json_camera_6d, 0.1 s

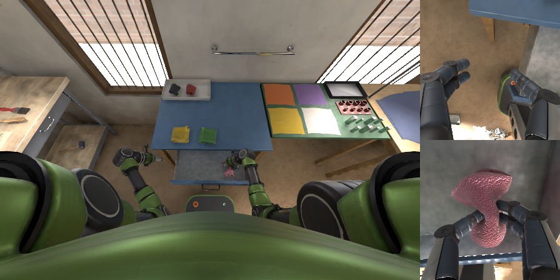R 146 195 1009, 2 46 89, 100 1 -2, 16, tips 0 -16 144, 12 17 146, -12 17 146. L -363 128 891, -10 21 97, 99 -1 10, 65, tips 0 42 145, 12 -40 146, -12 -40 146. Base. Head 0 63. Camera 1705, 0 -45 -89
{"right": {"position": [0.146, 0.195, 1.009], "rotation": [0.015, -0.890, 0.456, 1.000, 0.006, -0.020], "gripper": 0.016, "thumb": [0.000, -0.016, 0.144], "index": [0.012, 0.017, 0.146], "middle": [-0.012, 0.017, 0.146]}, "left": {"position": [-0.363, 0.128, 0.891], "rotation": [-0.034, -0.978, 0.206, 0.995, -0.012, 0.103], "gripper": 0.065, "thumb": [0.000, 0.042, 0.145], "index": [0.012, -0.040, 0.146], "middle": [-0.012, -0.040, 0.146]}, "base": [0.000, 0.000, 0.000], "head": [0.001, 1.101]}

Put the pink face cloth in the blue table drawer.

{"right": {"position": [0.145, 0.195, 1.011], "rotation": [0.014, -0.891, 0.454, 1.000, 0.006, -0.019], "gripper": 0.001, "thumb": [0.000, -0.006, 0.140], "index": [0.012, 0.009, 0.143], "middle": [-0.012, 0.008, 0.143]}, "left": {"position": [-0.363, 0.128, 0.890], "rotation": [-0.034, -0.978, 0.206, 0.995, -0.012, 0.103], "gripper": 0.065, "thumb": [0.000, 0.041, 0.145], "index": [0.012, -0.041, 0.146], "middle": [-0.012, -0.040, 0.146]}, "base": [0.000, 0.000, 0.000], "head": [0.003, 1.100]}
